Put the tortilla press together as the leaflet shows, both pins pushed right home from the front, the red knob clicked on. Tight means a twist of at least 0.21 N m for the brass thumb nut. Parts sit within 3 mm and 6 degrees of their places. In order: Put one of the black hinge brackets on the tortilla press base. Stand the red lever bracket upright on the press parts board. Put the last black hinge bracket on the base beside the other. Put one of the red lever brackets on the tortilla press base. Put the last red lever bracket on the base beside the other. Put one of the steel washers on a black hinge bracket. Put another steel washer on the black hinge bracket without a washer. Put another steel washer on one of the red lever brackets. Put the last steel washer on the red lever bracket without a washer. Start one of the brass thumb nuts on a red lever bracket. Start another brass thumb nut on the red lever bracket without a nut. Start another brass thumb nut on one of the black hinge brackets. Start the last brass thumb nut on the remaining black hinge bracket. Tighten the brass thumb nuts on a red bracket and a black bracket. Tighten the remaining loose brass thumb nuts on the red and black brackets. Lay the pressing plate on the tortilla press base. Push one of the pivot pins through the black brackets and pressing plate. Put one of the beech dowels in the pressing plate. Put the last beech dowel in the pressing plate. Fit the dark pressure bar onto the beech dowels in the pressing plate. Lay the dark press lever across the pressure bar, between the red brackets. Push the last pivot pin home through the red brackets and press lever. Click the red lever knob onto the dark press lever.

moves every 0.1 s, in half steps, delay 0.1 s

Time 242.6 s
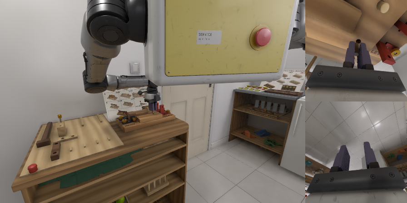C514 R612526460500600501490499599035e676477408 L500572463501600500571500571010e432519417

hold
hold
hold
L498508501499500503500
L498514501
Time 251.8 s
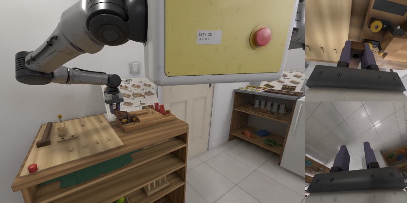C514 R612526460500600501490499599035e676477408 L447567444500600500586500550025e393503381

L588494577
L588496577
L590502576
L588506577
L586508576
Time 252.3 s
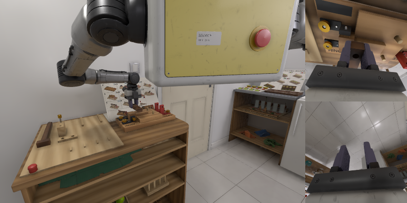C514 R612526460500600501490499599035e676478408 L471567465500600499586500550025e411509406

L578512568
L568514557
L548514541
L529510525
L511506513
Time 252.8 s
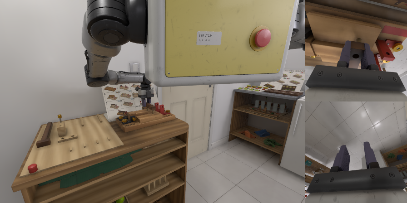C514 R612526460500600501490499599035e676478408 L488570480500600499586500550025e433512422

L501504504500502500500
hold
hold
L500508500
L500516500
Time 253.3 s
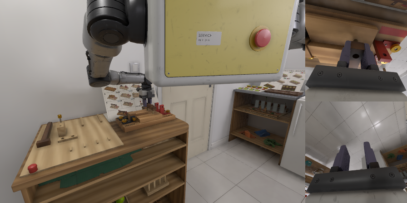C514 R612526460500600501490499599035e676478408 L490571482500600500587500550025e435512423

L499520498501500502500
L500518500
L500518500
L500518500
L500516500
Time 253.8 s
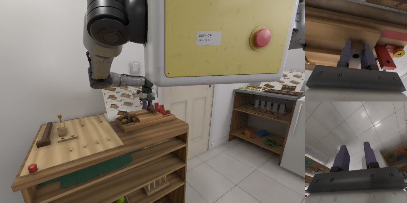C514 R612526460500600501490499599035e676478408 L490575482499600500587501550025e436515422

L500514500
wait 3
L500504500500500500510
L500504500500500500509
hold
hold
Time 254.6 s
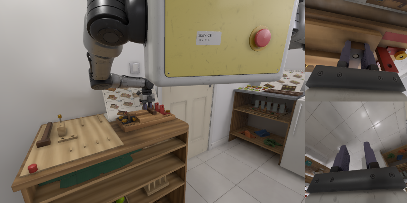C514 R612526460500600501490499599035e676478408 L490578482500600500587500550025e437516422

L500502500
L500498500
L500486500
L500466500
L497456497
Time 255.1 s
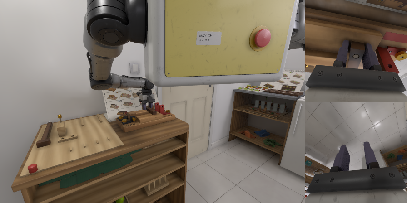C514 R612526460500600501490499599035e676478408 L490578482500600500587500550034e437516422

L494460490
L480470476
L458476459503500501500
L431480445503500501506e420482456
L413482437503500501500
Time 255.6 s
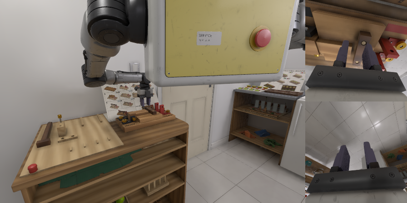C514 R612526460500600501490499599035e676478407 L485568477499600501587500550034e428512419

L404486437505500502500
L400492436506500504500
L399494439506500504500
L397494440506498504500
L397496441506498504500
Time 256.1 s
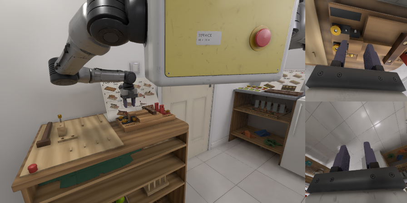C514 R612526460500600501490499599035e676478407 L463564461497600506587500550040e404506399

L397498441506500504500
L398500443506500504500
L397500446506500504500
L395502447508500503500
L393504447509500505500
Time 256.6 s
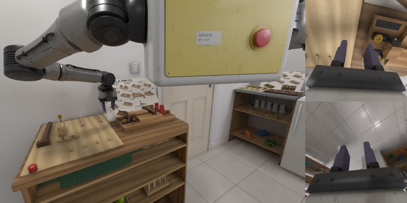C514 R612526460500600501490499599035e676478407 L432563443493599512586500550040e388498374

L393504447509500505500
L396506449508500503500
L394508449506500504500
L393510452506500504500
L391512453506500504500
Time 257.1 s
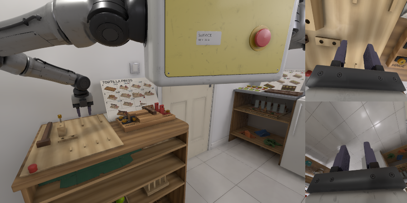C514 R612526460500600501490499599035e676478407 L403565429489597520587500550040e382486350

L392516454506500504500
L391520459508498503500
L391524463506498504500
L401530472503500503500
L417536485503500503500
